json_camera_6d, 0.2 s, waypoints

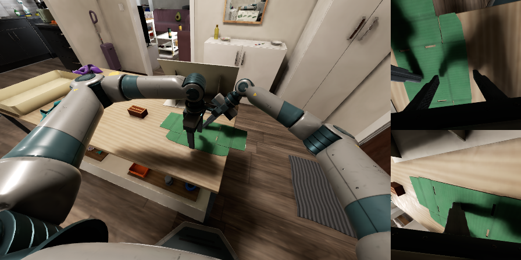R 51 -28 692, -64 59 50, 70 71 5, 0. L 2 36 605, 2 66 76, -36 71 -61, 90. Base. Camera 497, 0 -69 -72
{"right": {"position": [0.051, -0.028, 0.692], "rotation": [0.329, -0.378, 0.865, 0.699, 0.714, 0.046], "gripper": 0.000}, "left": {"position": [0.002, 0.036, 0.605], "rotation": [0.933, 0.259, -0.249, -0.358, 0.710, -0.606], "gripper": 0.090}, "base": [0.000, 0.000, 0.000]}

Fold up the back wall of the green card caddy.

{"right": {"position": [0.051, -0.017, 0.702], "rotation": [0.333, -0.379, 0.863, 0.703, 0.710, 0.040], "gripper": 0.000}, "left": {"position": [0.004, 0.048, 0.624], "rotation": [0.933, 0.258, -0.249, -0.358, 0.709, -0.607], "gripper": 0.090}, "base": [0.000, 0.000, 0.000]}
